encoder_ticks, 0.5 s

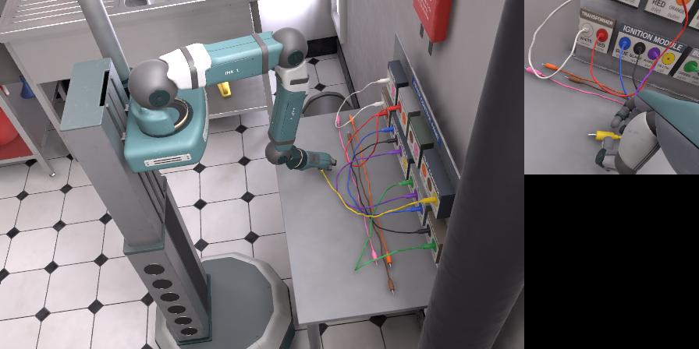R joints -18 90 107 -60 35, 449 156 13, 7 39 -92, 99 -17 0, 10, tips 18 29 106, 18 65 107, 7 44 74. Torso joints 900. Camera 326 -975 1359, -4 64 -76, 99 -9 -13
1848,3066,3269,1370,2449,10,18,29,106,18,65,107,7,44,74,900

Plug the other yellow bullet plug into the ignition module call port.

1849,3099,3227,1379,2448,10,18,30,106,18,65,107,7,44,74,900
